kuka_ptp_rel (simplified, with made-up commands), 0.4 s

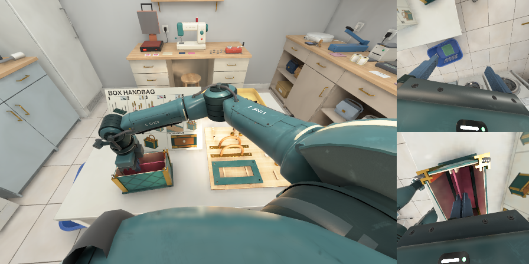R joints 78 8 -96 79 -101 81 3, 457 25 99, 0 -1 -100, 94 -34 0, 2. L joints 131 55 -113 79 -69 105 -119, 476 377 426, 0 0 -100, -61 79 0, 110. Torso joints 473. Base. Head -29 46. Camera 100 -39 582, 61 -34 -72, -49 -87 0

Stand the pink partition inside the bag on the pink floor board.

R: PTP_REL {A1 -0.20, A2 -0.06, A3 -0.13, A4 -0.21, A5 -0.14, A6 -0.21, A7 -0.09}
R: GRIP(0.1)
